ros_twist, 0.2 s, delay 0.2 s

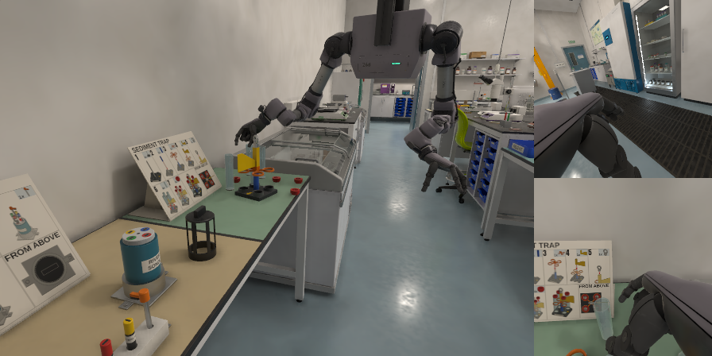R 401 -504 1014, 55 1 -84, -7 -100 -6, 37, tips 15 11 124, 24 82 126, 5 43 74, -11 40 66, -27 38 59. L 325 315 931, 44 12 -89, -16 -96 -21, 96, tips 15 12 123, 26 -105 124, 5 -106 125, -16 -106 122, -40 -102 103. Base. Camera 1521 395 1284, -79 -54 -29, -57 82 0

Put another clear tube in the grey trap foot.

right_twist: {linear: {x: 0.044, y: -0.063, z: -0.035}, angular: {x: -0.01, y: -0.04, z: 0.36}}
right_gripper: {position: 0.037}
right_thumb: {thumb_x: 0.000, thumb_y: 0.000, thumb_z: 0.000}
right_index: {index_x: 0.000, index_y: 0.000, index_z: 0.000}
right_middle: {middle_x: 0.000, middle_y: 0.000, middle_z: 0.000}
right_ring: {ring_x: 0.000, ring_y: 0.000, ring_z: 0.000}
right_little: {little_x: 0.000, little_y: 0.000, little_z: 0.000}
left_twist: {linear: {x: 0.000, y: 0.000, z: 0.000}, angular: {x: 0.00, y: 0.00, z: 0.00}}
left_gripper: {position: 0.096}
left_thumb: {thumb_x: 0.000, thumb_y: 0.000, thumb_z: 0.000}
left_index: {index_x: 0.000, index_y: 0.000, index_z: 0.000}
left_middle: {middle_x: 0.000, middle_y: 0.000, middle_z: 0.000}
left_ring: {ring_x: 0.000, ring_y: 0.000, ring_z: 0.000}
left_little: {little_x: 0.000, little_y: 0.000, little_z: 0.000}
cmd_vel: {linear: {x: 0.000, y: 0.000}, angular: {z: 0.00}}
